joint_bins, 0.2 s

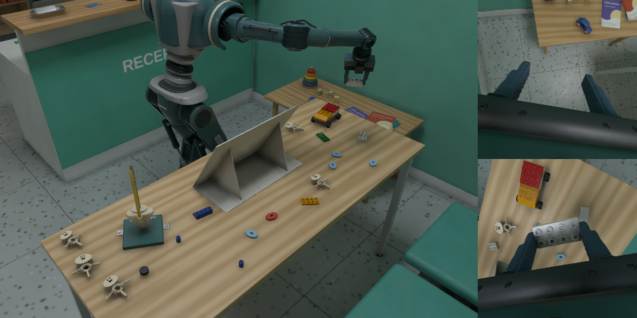R joints 6 97 -18 75 -64 70 -57, 393 -606 277, 25 19 -95, 59 -81 -1, 62. L joints 61 44 -47 87 -118 78 9, 618 260 305, 49 -20 -85, -37 -93 1, 78. Torso joints 436. Base. Camera -1019 -1357 1006, 57 57 -59, 71 -70 0

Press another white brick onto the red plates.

123 101 160 127 86 138 170 122 127 128 128 128 127 127 128 182 130 128 128 128
